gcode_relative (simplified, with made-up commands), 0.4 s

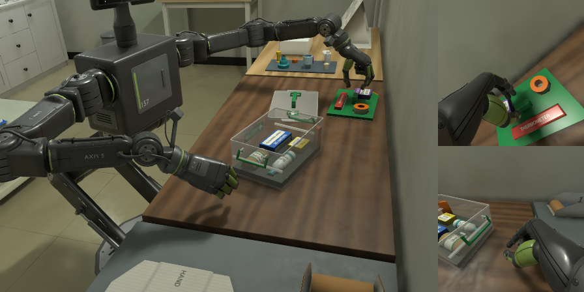R 482 -196 838, 8 61 -79, 99 2 11, 0, tips 15 37 124, 16 57 126, 6 44 75, -10 40 66, -21 39 59. L 585 484 859, 1 0 -100, -99 -15 -1, 32, tips 15 -22 125, 24 -69 125, 7 -69 126, -10 -40 66, -21 -39 59. Base. Camera 928 -879 1396, -49 72 -49, 84 53 -6

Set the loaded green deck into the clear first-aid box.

T1 G91 G1 X0.0 Y0.0 Z0.0 A0.0 B0.0 C0.0 S0.2
T2 G91 G1 X-0.2 Y-0.2 Z-5.7 A0.0 B0.0 C0.0 S23.6
T2 M100 (thumb) 0.5 -1.6 -0.5
T2 M100 (index) 0.0 2.1 0.1
T2 M100 (middle) 0.0 2.5 0.1
T2 M100 (ring) 0.0 0.0 -1.0
